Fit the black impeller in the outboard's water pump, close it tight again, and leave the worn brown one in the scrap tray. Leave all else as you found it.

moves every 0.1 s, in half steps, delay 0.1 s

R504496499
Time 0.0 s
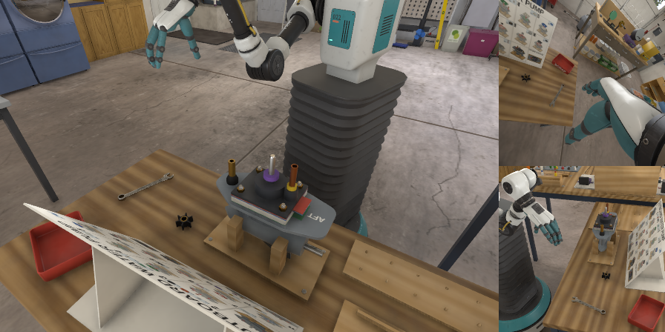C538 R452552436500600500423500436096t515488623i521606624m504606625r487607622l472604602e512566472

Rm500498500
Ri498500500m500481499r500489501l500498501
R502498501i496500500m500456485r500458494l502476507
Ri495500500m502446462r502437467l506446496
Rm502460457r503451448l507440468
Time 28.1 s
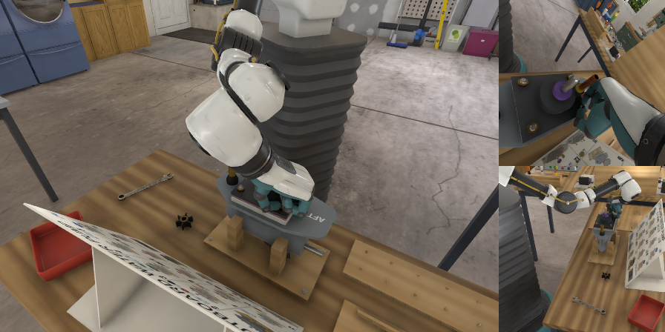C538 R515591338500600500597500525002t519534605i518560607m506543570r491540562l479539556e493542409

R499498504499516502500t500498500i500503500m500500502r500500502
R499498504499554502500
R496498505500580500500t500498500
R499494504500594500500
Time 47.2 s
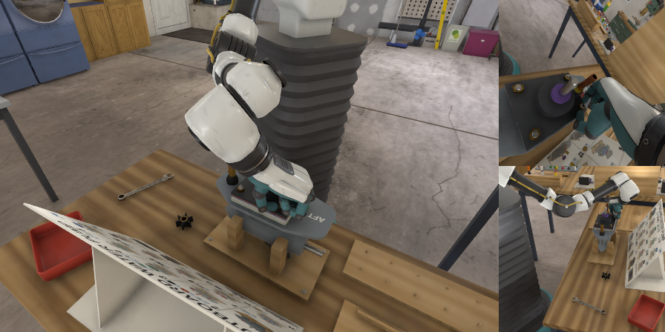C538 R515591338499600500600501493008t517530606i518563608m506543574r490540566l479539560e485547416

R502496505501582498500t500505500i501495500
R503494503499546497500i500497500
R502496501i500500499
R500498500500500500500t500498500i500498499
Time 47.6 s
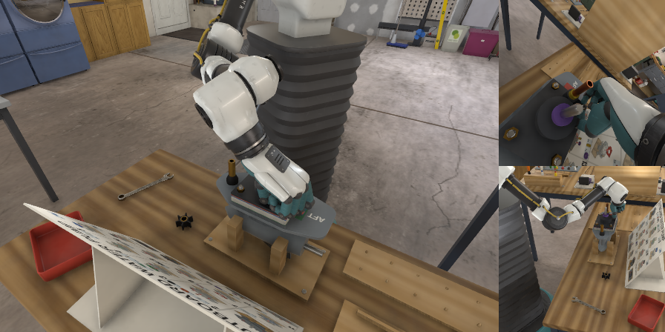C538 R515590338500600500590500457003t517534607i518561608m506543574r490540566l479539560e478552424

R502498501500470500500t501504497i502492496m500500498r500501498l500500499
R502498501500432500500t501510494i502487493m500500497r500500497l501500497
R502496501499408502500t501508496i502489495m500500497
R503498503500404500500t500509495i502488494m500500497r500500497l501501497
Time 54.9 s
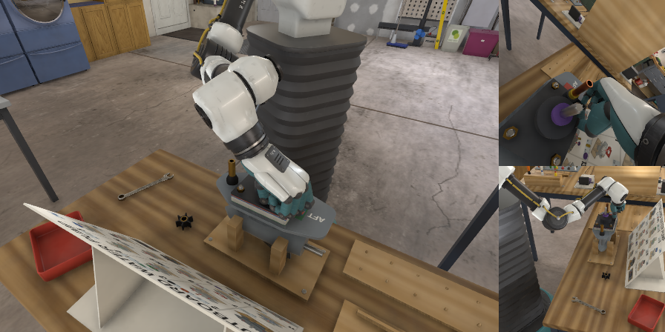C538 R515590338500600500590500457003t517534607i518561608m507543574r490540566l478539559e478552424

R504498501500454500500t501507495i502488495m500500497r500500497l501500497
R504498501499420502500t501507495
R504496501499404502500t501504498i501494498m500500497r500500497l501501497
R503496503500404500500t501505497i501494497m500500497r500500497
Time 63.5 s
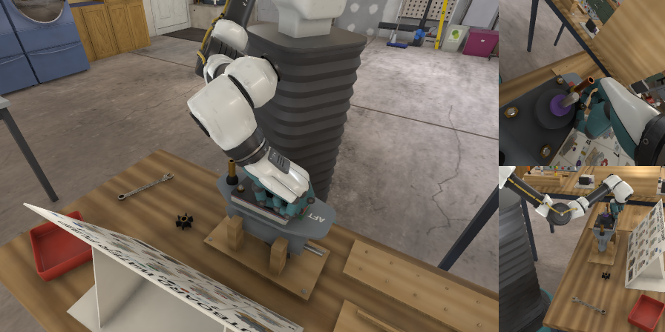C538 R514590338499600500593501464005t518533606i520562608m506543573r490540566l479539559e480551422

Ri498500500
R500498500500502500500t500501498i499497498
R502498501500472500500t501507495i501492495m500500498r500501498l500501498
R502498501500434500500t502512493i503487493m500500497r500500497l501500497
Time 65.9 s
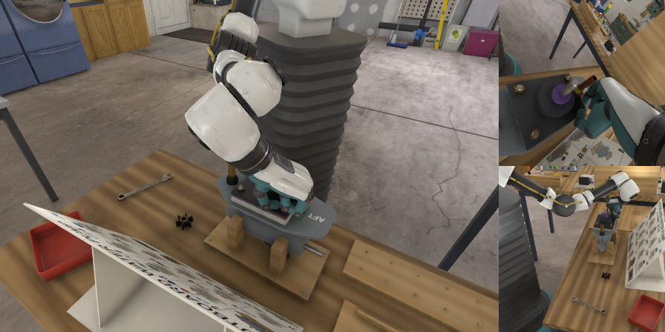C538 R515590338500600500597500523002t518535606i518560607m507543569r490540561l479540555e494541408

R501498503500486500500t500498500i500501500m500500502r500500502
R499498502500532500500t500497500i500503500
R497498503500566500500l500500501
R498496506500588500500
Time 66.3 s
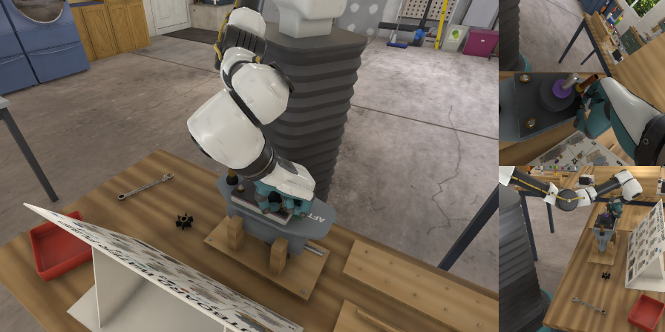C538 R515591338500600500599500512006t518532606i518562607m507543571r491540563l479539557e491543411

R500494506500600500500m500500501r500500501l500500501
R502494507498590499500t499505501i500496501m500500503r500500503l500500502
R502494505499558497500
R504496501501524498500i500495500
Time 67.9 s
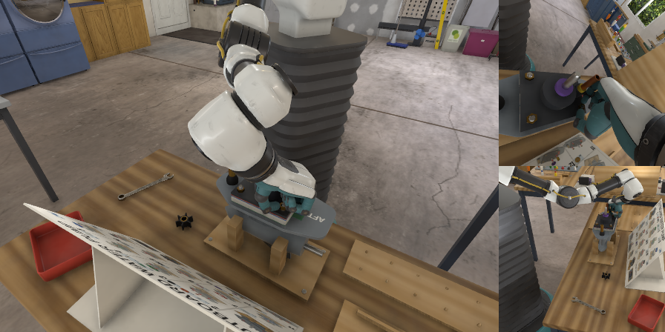C538 R515590338500600500595500533006t518532605i518563608m507543571r490540563l478539557e497538406

Rt499499501m500500502r500500502l500500501
Rt499499501m500500502l500500502
Rt499499501m500500502r500500502
Rt500499500
Rt500499500r500500501l501500501
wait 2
R499498502499530502500
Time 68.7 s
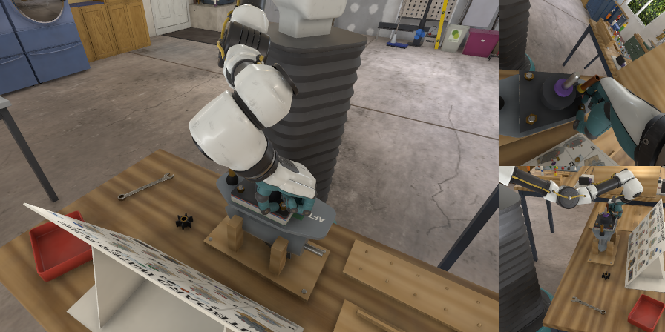C538 R515590338500600500595500532008t518530606i518563608m507543574r490540566l479539559e497538406

R499498502499562502500
R496496505500586500500
R498494506499598497500
R500494506499596497500t500505500i500495500
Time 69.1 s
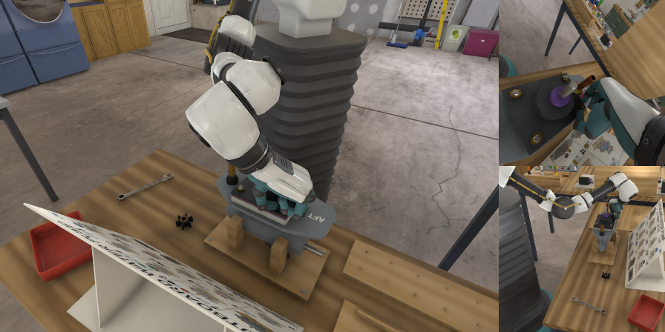C538 R514590338499600500599501485008t518530606i518563608m507543574r490540566l479539559e484548417

R502496505499566497500
R504496501500530500500i499500500
R502498501500506500500t500502500i500502499
R502498501500486500500t500500499i501495498
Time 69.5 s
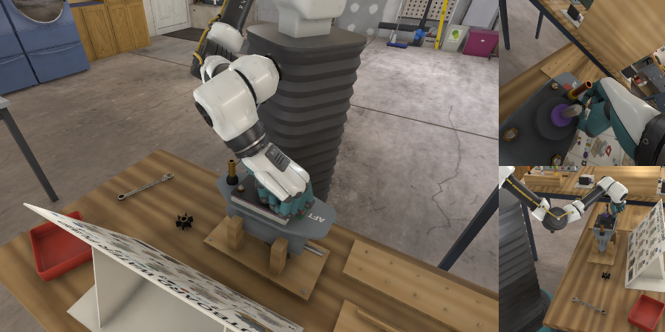C538 R515590338500600500590500457003t518534607i518562608m507543574r490540566l479539559e479552424

R502498501500450500500t501506496i502489496m500500497r500500497l500500498
R502496501500418500500t502511493i503485493
R504496501500404500500t501511494m500500497r500500497l501500497
R503496503500404500500t501512493i501486492m500500497r500500497
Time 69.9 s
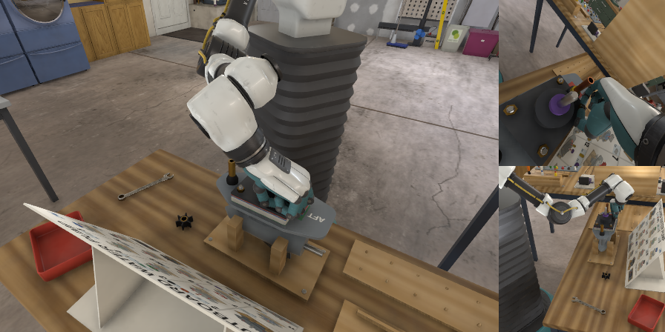C538 R515590338500600500600500498001t518535605i522558608m507543571r490540563l479539557e487546414

R502496505500422500500t501507497i498492495m500500499r500500499l500500499
R502496507500454500500t500501500i498498499m500500501r500500501l499500501
R501496504500496500500t500497500i499502500m500500502
R497498503499542502500t501496501i500504500
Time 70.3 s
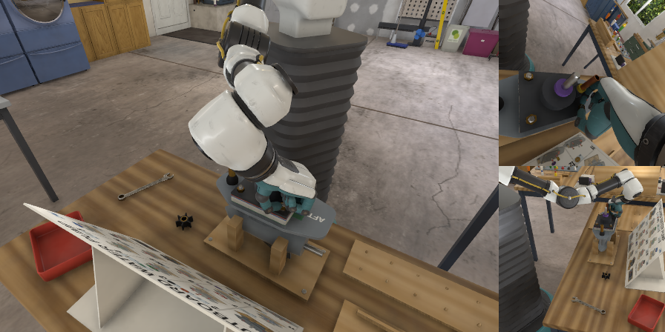C538 R515590338500600500595500531002t517534606i521559608m507543571r490540563l478539557e496539406

R497498503499572502500
R498496506500592500500t500499500
R501494504498602499500t500501500i499500500m500500503r500500503l501500502
R502494505499584497500t500505500i498495500
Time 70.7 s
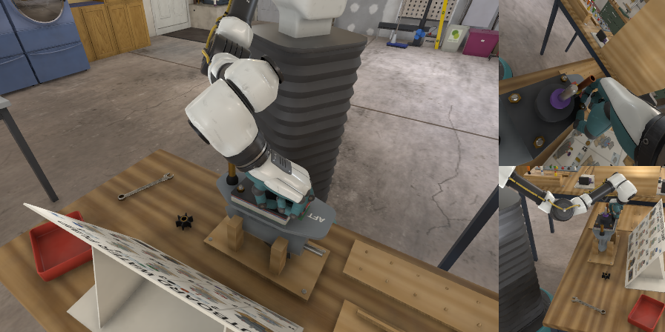C538 R514590338499600500598501478006t518532606i521562608m507543572r490540564l478539558e482549419

R503494503499550497500i497500500
hold
Rt500500499i500496498
R502498501500474500500t501506496i502490496m500500498r500501498l500500498
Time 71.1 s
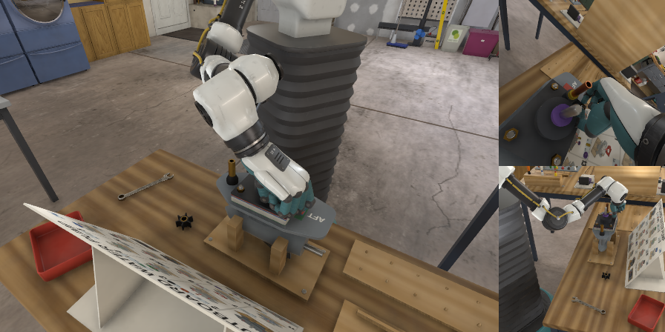C538 R515590338500600500590500457003t518535607i518562608m507543574r490540566l479539559e478552424

R502498501499436502500t501512493i503486493m500500497r500500497
R502498501499408502500t501514492i502486492m500500497l500500497
R503498503500402500500t501512494i501488494m500500497r500500497
R502498505500408500500t502511494i498488492
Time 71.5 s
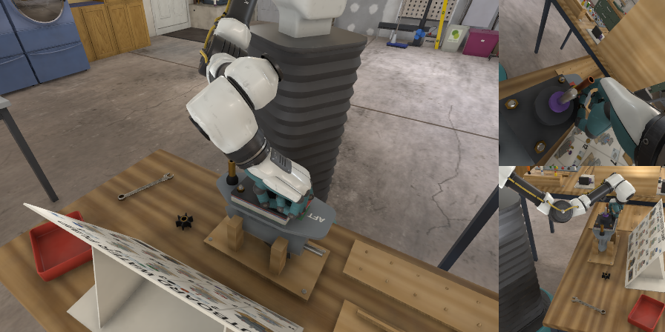C538 R515590338500600500600500504000t516536605i525558607m507543570r491540563l479539556e488545413

R504496506500434500500t502504498i496494497m499500500r499500500
Rt501499500i499500500m500500502r500500502l500500501
R497498508502514501500t499497500i499503500
R496498505500554500500t499497501i500504500
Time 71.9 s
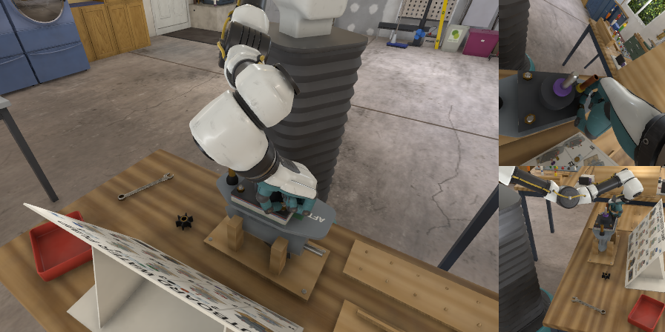C538 R515590338500600500595500532001t518535605i522559607m506543571r490540563l479539556e497538406

R496498505500582500500
R499496504498596499500t500499500
R501494503498600499500t501505500i497498500m499500503r499500502l500500503
R503494503498572499500i495501500
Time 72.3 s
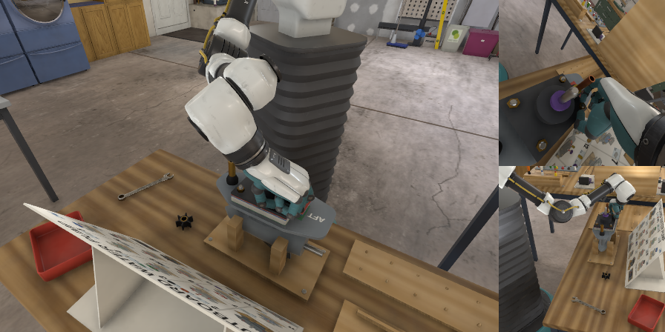C538 R514590338499600500596501472005t517533606i522562608m506543572r490540564l479539558e481550420

R503494503499538497500r500500502
R502498501500510500500t500500499i499498499
R502498501500492500500t501505496i501492497m500500498r500500498l501500498
R504498501500458500500t501511493i502487494m500500497r500500497
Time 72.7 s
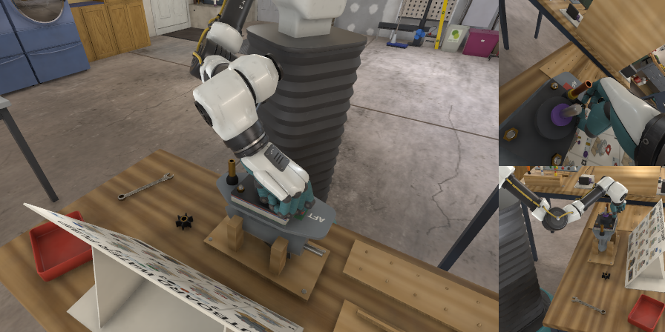C538 R514590338500600500591500458001t518535606i518560607m506543574r490540566l479539559e479552424

R504498501500422500500m500500497r500500497l501500497
R504496501500404500500t501512494i502488495m500500497r500500497
R504496501500404500500t502513493i503487494m500500497r500500497l501500498
R505498504500416500500t501509495i502491495m500500499r500500499l500500499
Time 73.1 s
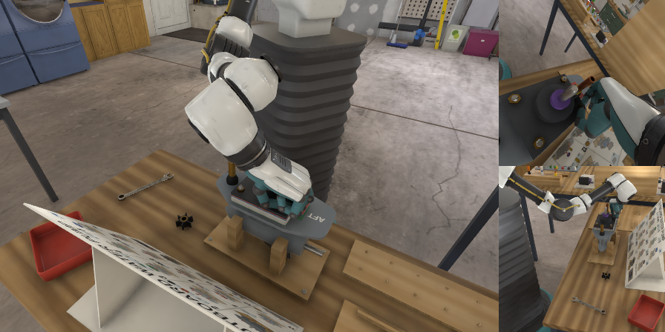C538 R515590338500600499600500510001t518536606i519560607m506543569r490540562l479539556e490544411

R504498506500446500500t500502499i500498499m500500501r500500501l500500501
R502498507502486501500t500498500i497502500m500500502
R499498504500534500500t500497500i499503500
R497498503499568502500t500498500i499503500
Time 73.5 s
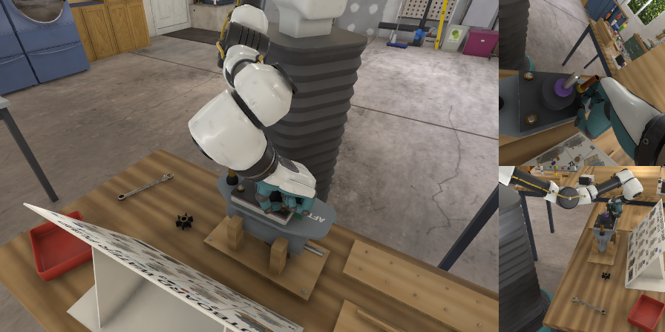C538 R515590338500600500595500530003t518534606i519560607m506543570r490540563l479539557e496538406

R498496506500588500500
R501494504500600500500
R501494504499590497500t500504501i500496501m500500504r500500503l500500503
R501496503498558499500
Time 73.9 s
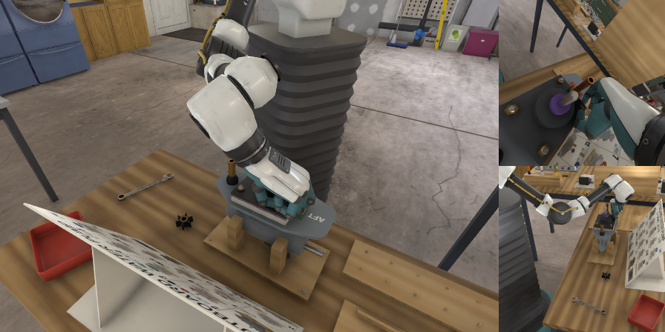C538 R515590338499600500594501467004t518534606i518562608m506543572r490540563l479539558e480551422

R501496503500524500500i500498500
R502498501t501503497i501496497m500501500l500500499
R502498501500480500500t501509494i502490494m500500497r500501498l500500497
R504498501500442500500t502514491i503486492r500500497
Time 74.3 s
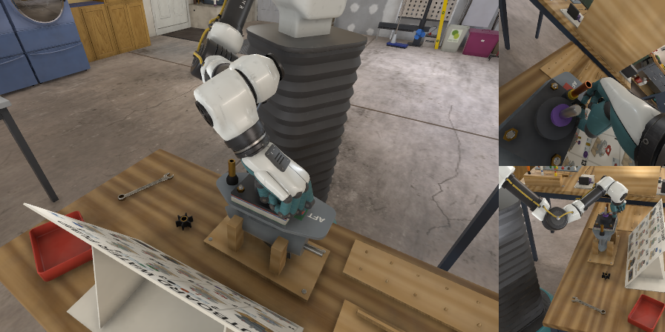C538 R515590338499600500591501459002t518535606i518560607m506543573r490540565l479539558e479551423

R504496501500412500500m500500497r500500497l501500497
R504496501500402500500m500500497r500500497
R503496503500406500500t503513493i500487493m500500497
R504496506500430500500t501506497i498493496m500500499r500500499
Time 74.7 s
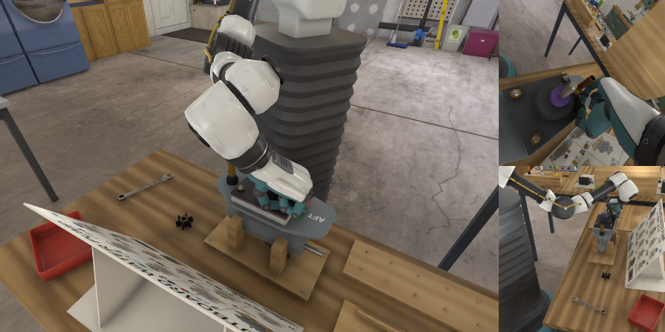C538 R515590338500600500599500516000t517536605i524559607m506543569r490540561l479539555e492542410

R504496508500462500500t500499500i498500500m500500502r500500502l500500501
Rt499498500i498503500
Rt500497501i500504500r500500501
hold
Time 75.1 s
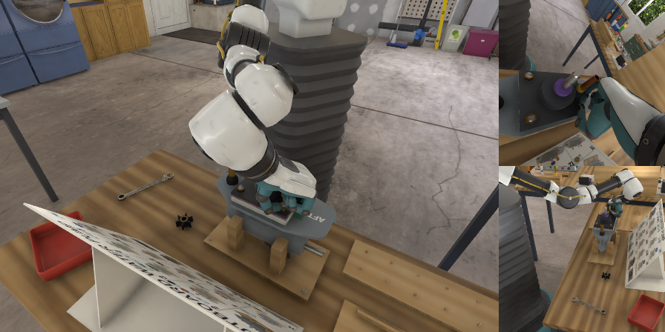C538 R515590338500600500595500533003t516533606i522560607m506543571r491540563l479539556e497538406

Rt500499499
Rt500500499
R499496504500500500500
hold
hold
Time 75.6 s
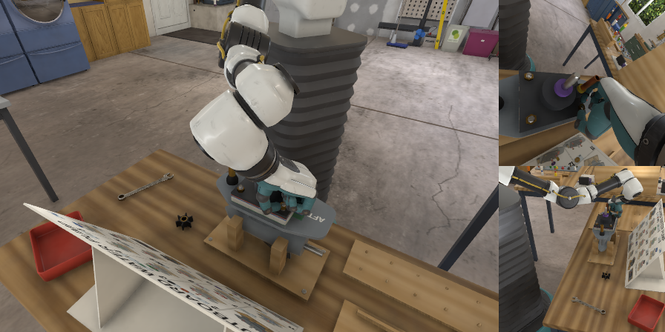C538 R515590338500600500595500533006t516532605i522563607m506543571r491540563l479539556e497538406

R501496503
hold
hold
R499496504500532500500
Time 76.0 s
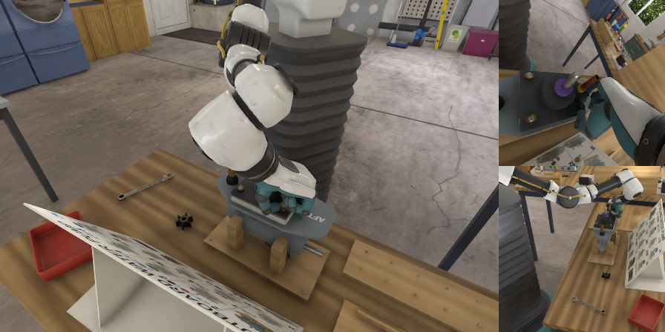C538 R515590338500600500595500533006t516532605i522563607m506543571r491540563l479539556e497538405

R499496504499564502500
R496498505500588500500i499500500m500500501r500500501l500500501
R498496506498598499500t501499501i498501501m500500502r500500502l500500502
R501496504499594497500t501504501i497496501m500500503r499500503l500500503
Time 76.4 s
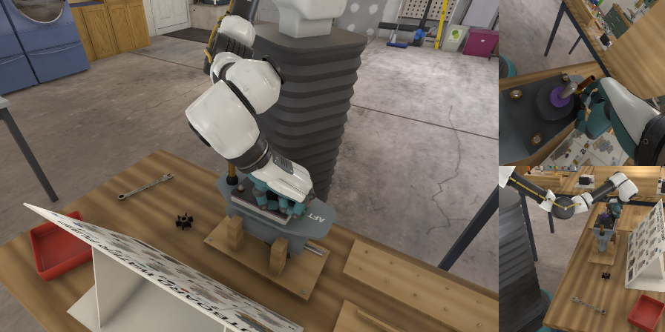C538 R514590338499600500599501484006t516532606i520563608m506543572r491540564l479539557e484548417

R503496503499564497500
R504496501499530497500i498500499
R502498501500508500500t501499499i500498498
R502498501500486500500t501504497i501493497m500500498r500501498l500500499
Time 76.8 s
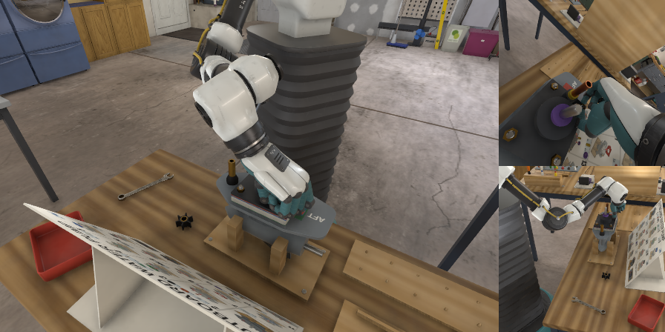C538 R515590338500600500590500457003t517535607i518561608m506543574r490540566l479539559e478552424

R503498503501450503500t501510494i502488495m500500497r500500497l500500497
R501496503499416502500t501513493i502488493m500500497l501500497
R503496503500404500500t501512494m500500497r500500497
R503496503500404500500i503487493m500500497r500500497l501501498
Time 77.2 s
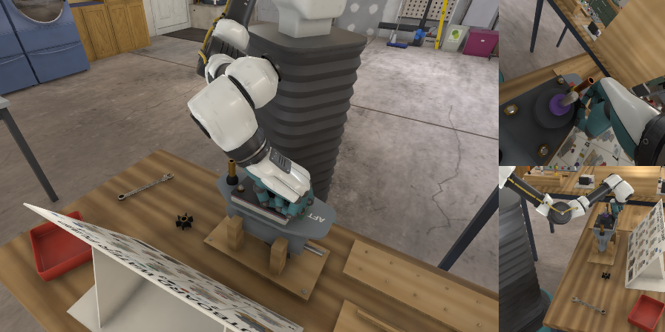C538 R515590338500600500600500498000t518536605i518559607m506543570r490540563l479540556e487546414

R503496503500422500500t501507497i502493497m500500499r500500499l500500499
R502496505500454500500t500501500i500499500m500500502r500500501l500500501
R501496504500496500500t501497501i496503500r500500502
R499496504499542502500t501497500i498504500
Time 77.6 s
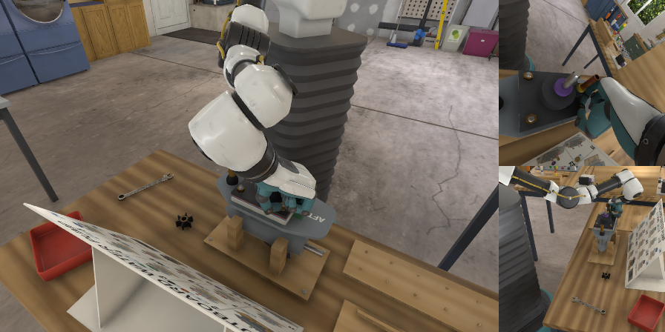C538 R515590338500600500595500531002t517534606i519559607m506543571r490540563l479540556e496539406

R497496503499572502500i499503500
R498496506500592500500
R499496504499602497500i500499500m500500503r500500502l500499502
R501496504499586497500t500504501i500500501r500500503l500499503
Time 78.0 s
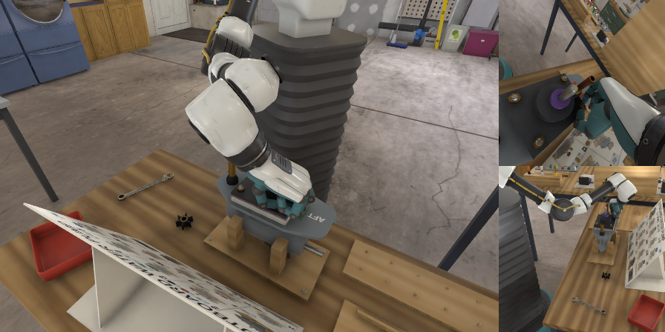C538 R514590338499600500597501477005t518532606i518562607m506543572r490540564l479539557e482549419

R503494503499550497500
R504496501500518500500
R502498501500502500500t500499499i500498499
R502498501500472500500t500503497i501494497m500500498r500501498l501501498
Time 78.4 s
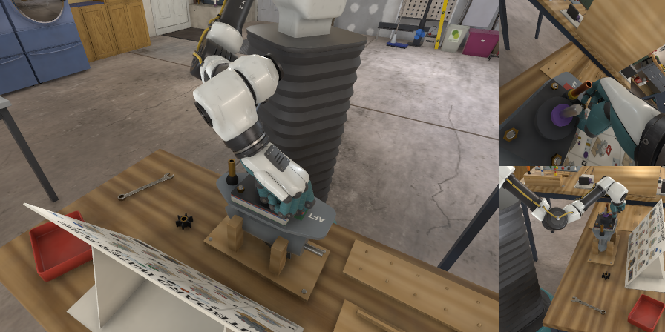C538 R515590338500600500590500457003t518535607i518562608m506543574r490540566l478539560e478552424

R502498501500434500500t501509494i502489494m500500497r500500497
R504496499499408502500t501512493i502488493m500500497r500500497l501500497
R504496501500402500500t501511494i502489494m500500497r500500497l501500498
R503494503500410500500t501509496i502490495l500500498
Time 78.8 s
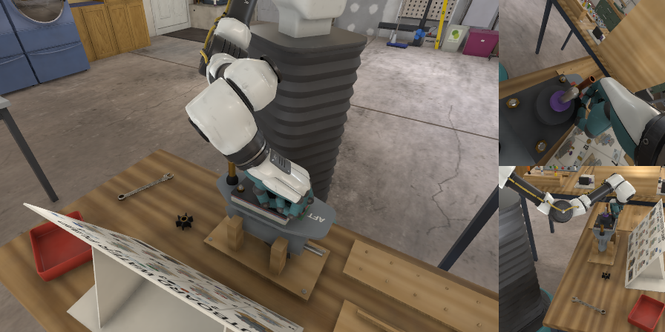C538 R515591338500600500600500505000t518537604i519559606m506543570r490540563l479539557e488545413

R505494504500436500500t500503499i500496499m500500499r500501500l500501500
R504494506500468500500t500499500i499501500m500500502r500500502l500500501
R501496504499514502500t500497500i499503500l500500502
R499496504499556502500
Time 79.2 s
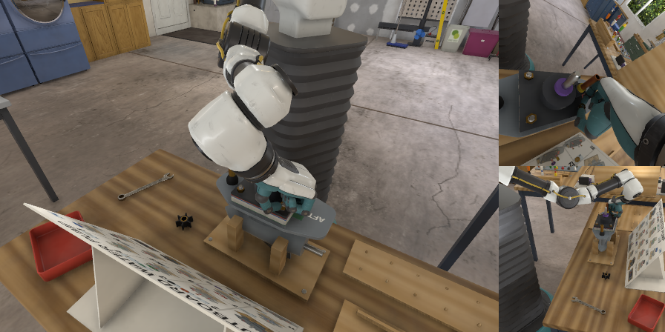C538 R515590338500600500596500529002t518535605i519561607m506543571r490540563l479540557e495539407

R496496505499582502500
R498496506500598500500
R501496504501600498500t500504501i500496501m500500503r500500502l500499502
R503496503499572497500
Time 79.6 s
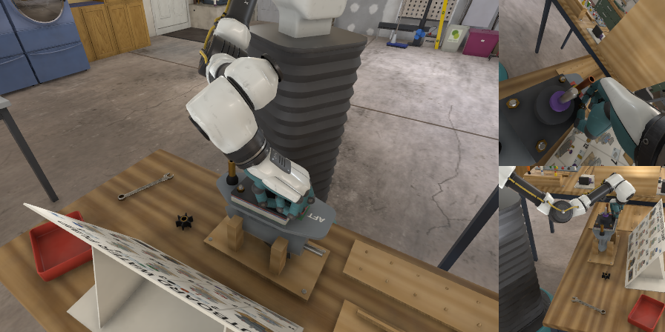C538 R514590338499600500596501471003t518534605i518561607m506543572r490540564l479539558e481550421

R503496503499536497500t500503501i500496500
Rt500502498i500497497m500501500l501500500
R502498501500492500500t501508495i502492495m500500497r500500497l501500497
R502498501500458500500t502512493i503488493
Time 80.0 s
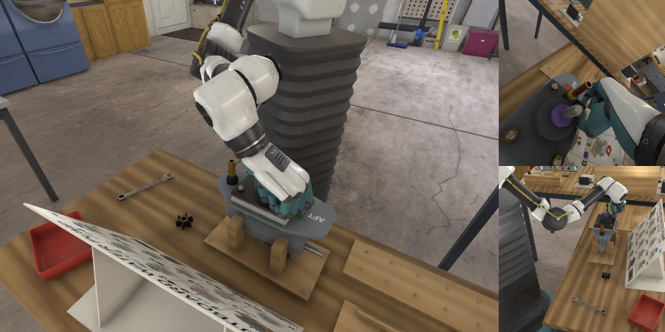C538 R515590338500600500591500458001t518536605i518559607m506543573r490540565l479539559e478552424

R502496501499422502500i502489494m500500497r500500497
R504496501500404500500t502513494i501488494m500500497r500500497l501501497
R505496504500404500500m500500497
R505494504500418500500t500508496i502492496m500500499l500500499
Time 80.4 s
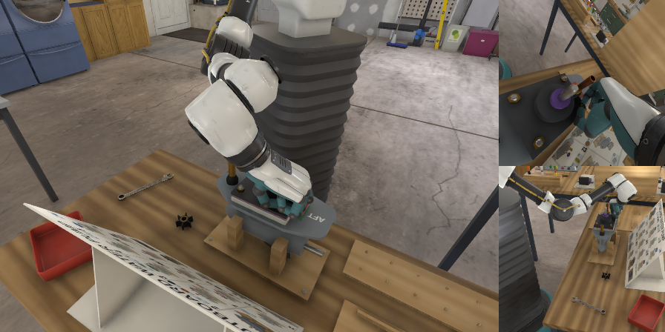C538 R515590338500600500599500510000t520537605i518559607m506543569r490540561l479540555e490544411

R504496506500448500500t498502499i501498499m500500501r500500501l500499501
Rt498498500i501501500m500500502r500500502
Rt498497500i500503500l500500502
Rl500500501
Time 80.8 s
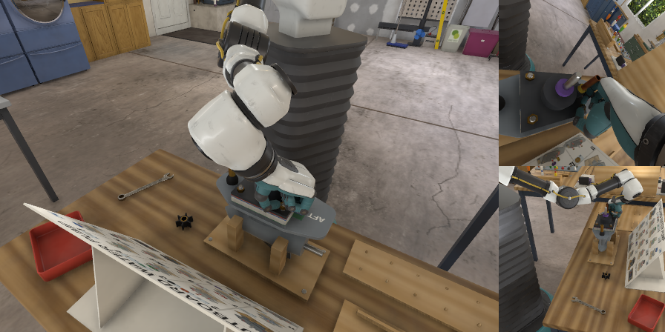C538 R515590338501600500595500533002t521535606i519560608m506543570r491540562l479539556e496538406

hold
R501496503t499499499
Rt499500500
hold
Rt499500500
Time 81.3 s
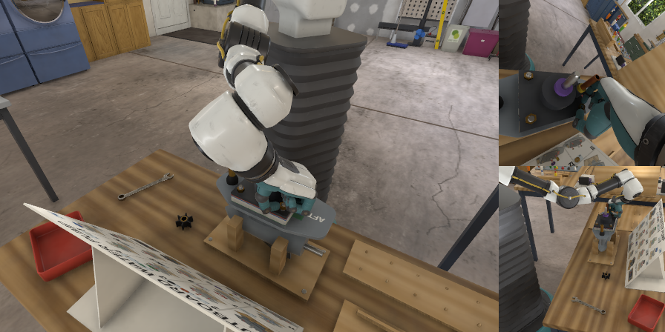C538 R515590338500600500595500532005t519532606i519562608m506543570r490540563l479539557e497538406

hold
Rt499500499
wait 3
Rt501501500
hold
hold
R501496504500502500500
R501496504500522500500
R499498504500544500500
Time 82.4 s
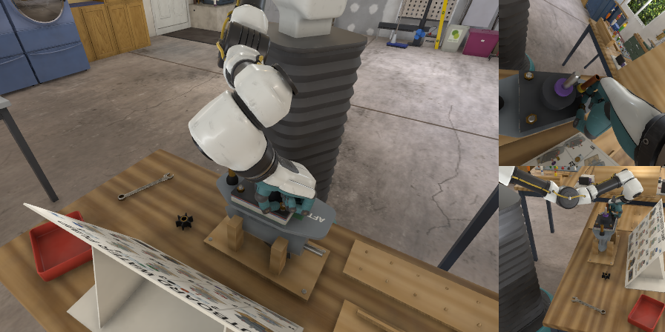C538 R515590338500600500595500531005t519533605i519562608m506543570r490540563l479539557e496538406

R498498506500560500500
R498496506500562500500
R502496505500560500500
R503496503500556500500
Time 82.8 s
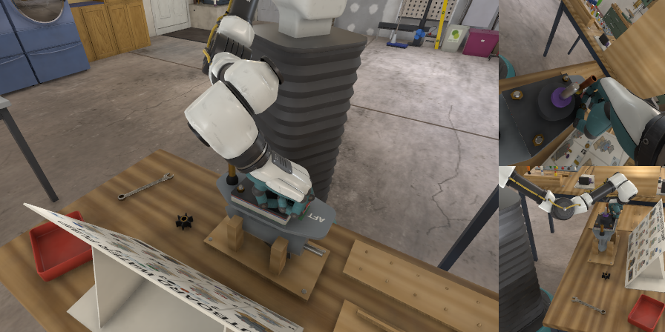C538 R515590338500600500599500490005t519533605i519562608m506543570r490540563l479539557e485547416

R503496503500538500500t500499501m500500501r500500501l500500501
Rt498504501i499495500m500500504r500500504l500500503
hold
Rt499502501i500495500
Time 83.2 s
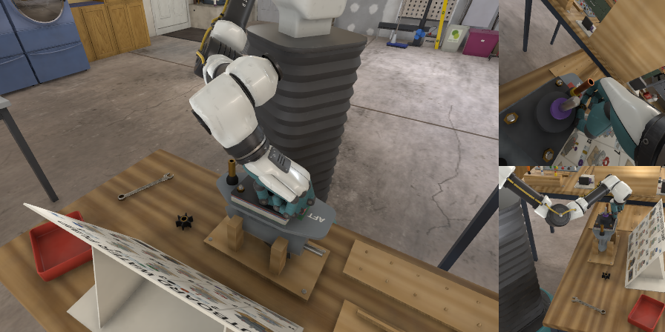C538 R515590339500600500596501473002t518534606i518560608m506543573r491540565l479539559e481550420

Rt500500499i500499499
Rt501504497i501495497m500500498r500500498l500501498
Rt501509495i501492495m500500497r500500497l501500497
Ri502492495m500500497l501501497
R501496503498490499500t501509496i502491496m500500497r500500497l501501498
R501496503498482499500t501509496m500500497r500500497l500500498
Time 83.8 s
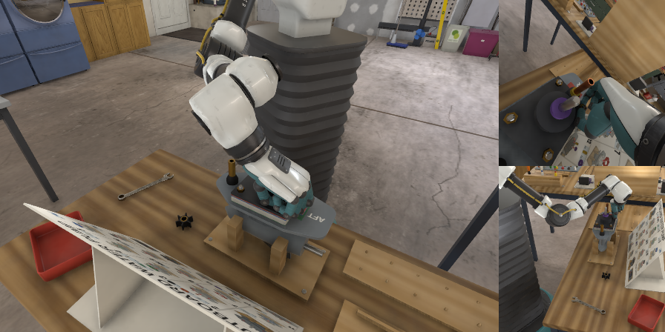C538 R515591338500600500597500474000t518535605i519558607m507543571r491540563l479540556e481550420

R501494503500484500500m500500497l500500498
R501494503m500500497r500500497l500500498
R501492503
Rm500500497r499500497l500501498
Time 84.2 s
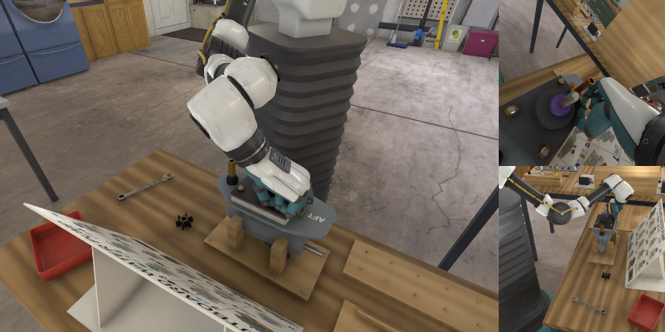C538 R515590338500600500598500482000t519535606i519558608m507543567r491540560l479540554e483549418

R501490503
hold
Rm500501498r500501499l500501498
hold
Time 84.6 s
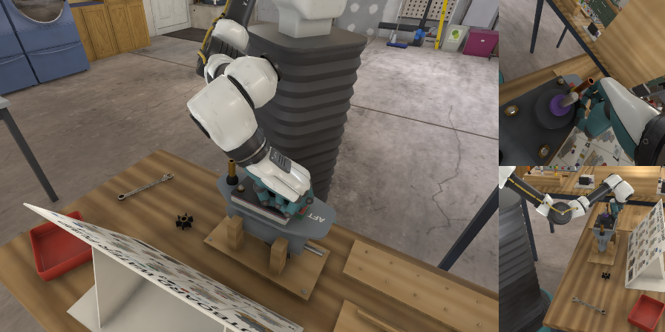C538 R515590338500600500598500482000t518535606i519558608m507543565r490540558l478541552e483548418

R501496504
Ri501491495m500501499r500502499
hold
R499494502t501507497i501492496
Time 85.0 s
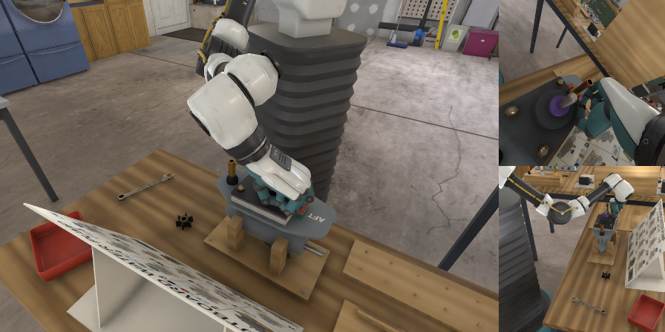C538 R515589338500600500598500482001t518536605i519558608m507545563r490542557l478542551e483548418

R501488503i501493496r500501499
R501484503t501506497i501494496
R501482503t501505498i501494497
R501484504
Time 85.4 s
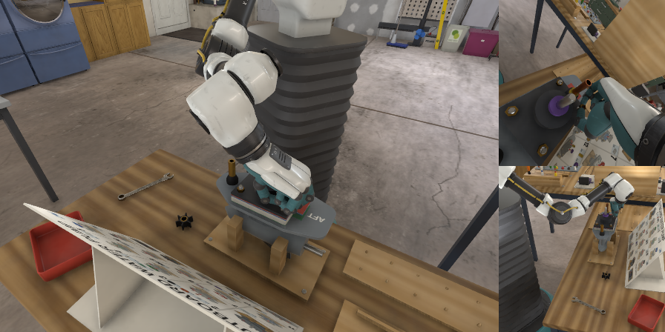C538 R515588338500600500598500482001t518535606i519558608m507545562r490543556l478542551e482548418

Rt500505498i500495497
hold
R501496503
hold
